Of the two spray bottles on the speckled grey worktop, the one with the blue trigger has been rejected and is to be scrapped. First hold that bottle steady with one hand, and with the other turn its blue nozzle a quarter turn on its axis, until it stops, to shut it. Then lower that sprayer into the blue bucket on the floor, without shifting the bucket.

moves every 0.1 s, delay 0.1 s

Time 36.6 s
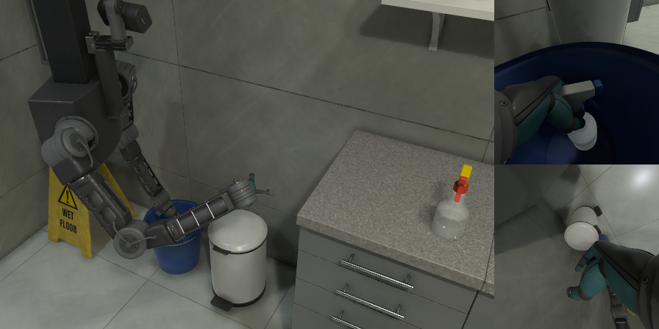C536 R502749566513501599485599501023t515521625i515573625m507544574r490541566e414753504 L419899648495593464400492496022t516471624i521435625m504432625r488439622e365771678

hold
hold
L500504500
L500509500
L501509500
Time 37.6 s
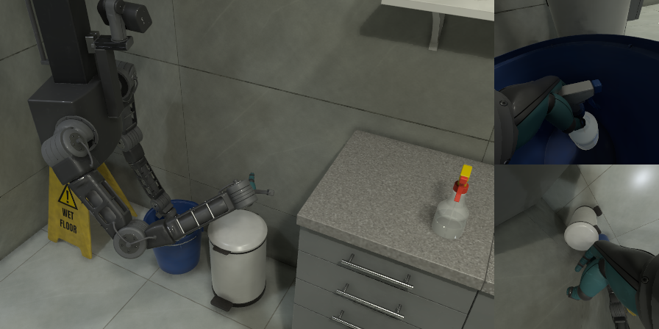C536 R501749566513501599484599501023t515521625i515573625m507544574r490541566e414753504 L419903647495593464400493496021t516471624i522435625m503433625r488439622e370773674

L500502501t501481493i499511496m501507497
Lt500493498i499504499m500502499
L499502501t500501500i500499500m500499500r500499500
Lt500503500i500496500m500496500r500496500
Lt500504500i500494500m500494500r500494500
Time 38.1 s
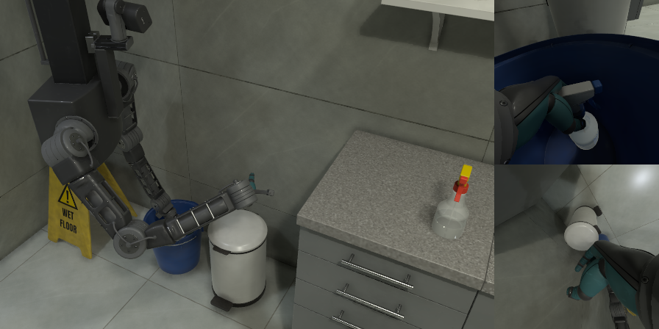C536 R502749566513501599484599501023t515521625i515573625m507544574r490541566e414753504 L419903647495593464400493496025t516474624i522435625m503433624r488438622e370773674

Lt499515500i500484500m500484501r500485500
Lt499516500i499487500m500489501
Lt499514499r500488500
Lt499508499i499498500m501500500
hold
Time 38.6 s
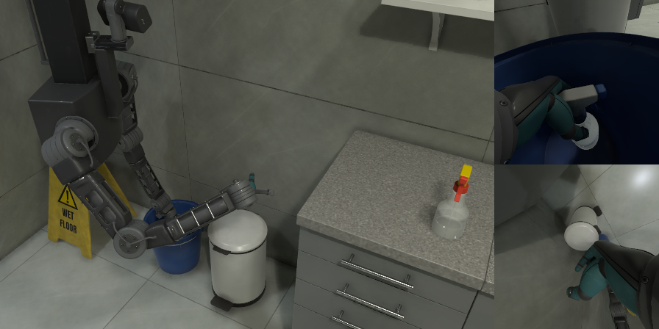C536 R502749566513501599484599501023t515521625i515573625m507544574r490541566e414753504 L419903648495593464400493496057t515491624i521419625m503419625r488422622e370773674

L500499500t500503500i500498500m501498500r500496500
L500493500t500501500m500498500r500497500
L500485500t500499500i500499500
L500473501t500497501
L499463501t500495501
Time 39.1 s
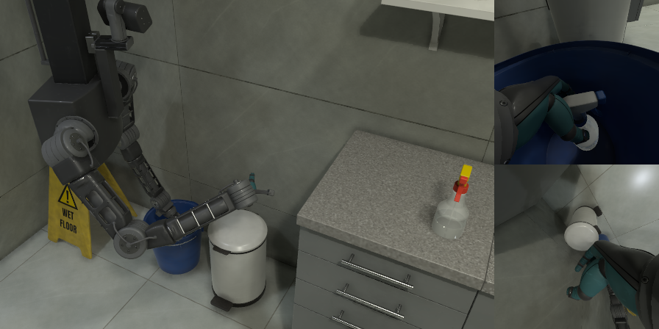C536 R502749566513501599484599501023t515521625i515573625m507544574r490541566e414753504 L419899647494593464400492496061t515493624i521418625m504418625r488417622e366772677

L499454501
L500449500
L501447499
L500447499
L500453499
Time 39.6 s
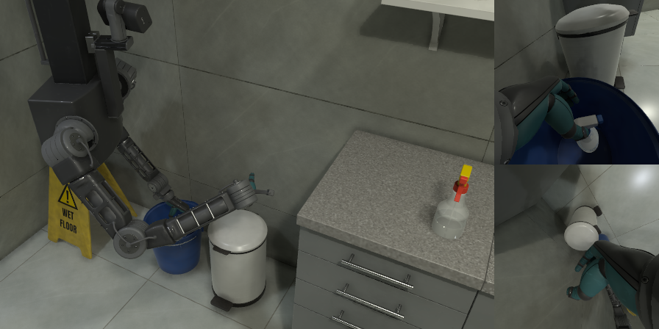C536 R502749566513501599484599501023t515521625i515573625m507544574r490541566e414753504 L419874648494593464400492496056t515489625i521418625m504418625r488417622e347761690

L500460500
L501471500
L501481499
L501491499
hold
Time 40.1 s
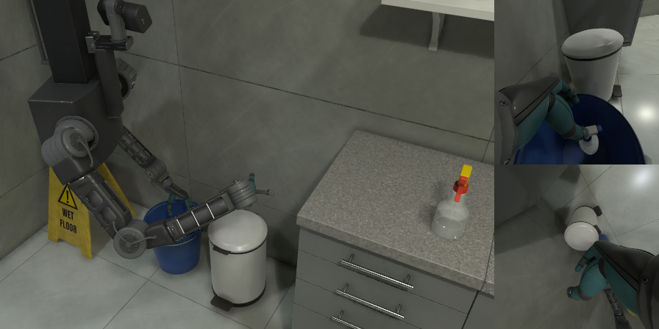C536 R502749566513501599484599501023t515521625i515573625m507544574r490541566e414753504 L419857648494593464400492496056t515489625i521418625m504418625r488417622e338752697

L499500500
hold
hold
hold
hold
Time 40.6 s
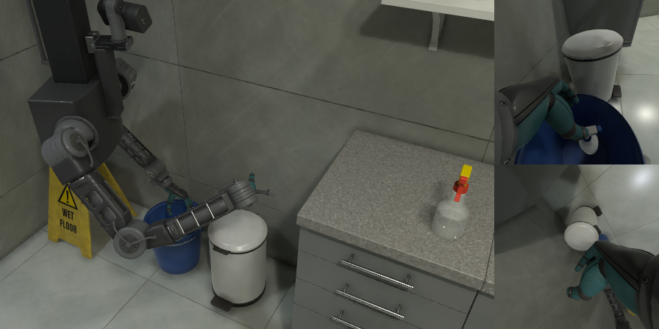C536 R502749566513501599484599501023t515521625i515573625m507544574r490541566e414753504 L419857648494593464400492496056t515489625i521418625m504418625r488417622e338752697

hold
hold
hold
hold
hold
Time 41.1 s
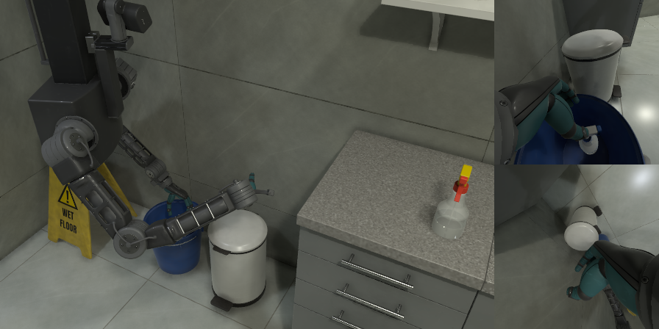C536 R502749566513501599484599501023t515521625i515573625m507544574r490541566e414753504 L419857647494593464400492496056t515489625i521418625m504418625r488417622e338752697

done
